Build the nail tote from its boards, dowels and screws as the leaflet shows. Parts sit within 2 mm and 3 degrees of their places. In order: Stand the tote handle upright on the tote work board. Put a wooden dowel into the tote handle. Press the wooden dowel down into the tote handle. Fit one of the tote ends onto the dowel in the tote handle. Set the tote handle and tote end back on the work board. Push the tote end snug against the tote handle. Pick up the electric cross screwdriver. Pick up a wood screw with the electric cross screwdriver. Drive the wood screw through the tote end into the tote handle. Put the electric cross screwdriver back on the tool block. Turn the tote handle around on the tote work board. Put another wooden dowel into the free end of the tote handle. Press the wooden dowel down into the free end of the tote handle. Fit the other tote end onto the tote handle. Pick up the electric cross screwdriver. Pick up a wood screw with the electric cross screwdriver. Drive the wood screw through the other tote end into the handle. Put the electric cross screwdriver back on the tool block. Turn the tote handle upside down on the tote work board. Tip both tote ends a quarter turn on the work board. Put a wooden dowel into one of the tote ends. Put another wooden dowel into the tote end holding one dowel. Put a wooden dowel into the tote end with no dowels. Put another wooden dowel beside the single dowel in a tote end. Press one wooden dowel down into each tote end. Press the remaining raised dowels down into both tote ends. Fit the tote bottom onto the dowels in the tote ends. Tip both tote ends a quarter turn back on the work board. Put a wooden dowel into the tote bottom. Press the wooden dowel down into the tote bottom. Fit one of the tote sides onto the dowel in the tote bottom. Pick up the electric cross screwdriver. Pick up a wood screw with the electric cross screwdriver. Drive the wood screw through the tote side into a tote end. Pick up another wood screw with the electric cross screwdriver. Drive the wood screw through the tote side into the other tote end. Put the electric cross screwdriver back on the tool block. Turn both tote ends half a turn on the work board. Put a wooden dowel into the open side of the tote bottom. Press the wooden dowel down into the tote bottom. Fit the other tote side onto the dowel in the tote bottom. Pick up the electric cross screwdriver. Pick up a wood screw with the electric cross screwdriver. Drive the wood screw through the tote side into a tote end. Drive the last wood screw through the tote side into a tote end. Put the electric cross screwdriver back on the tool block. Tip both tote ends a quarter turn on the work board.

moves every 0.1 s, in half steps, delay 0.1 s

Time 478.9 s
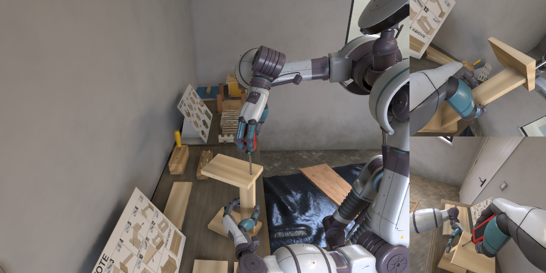C529 R529607430495600501438498421035t506528651i529579653m507589654e546595558 L525678432555501584584500445048t521475653i531407655m505406655e627696390

hold
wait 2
R496522502
R496516502
R497508500
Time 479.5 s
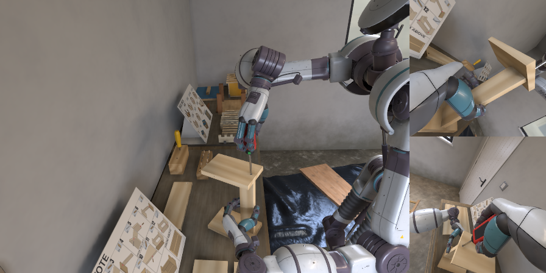C529 R529607430495600501438498421035t507528651i529579653m507589654e546595558 L525678432555501584584500445048t521475653i531407655m505406655e627696390

R497498500
R491484498
R484472497t512542486
R477470494t507543486i500475491m501486495
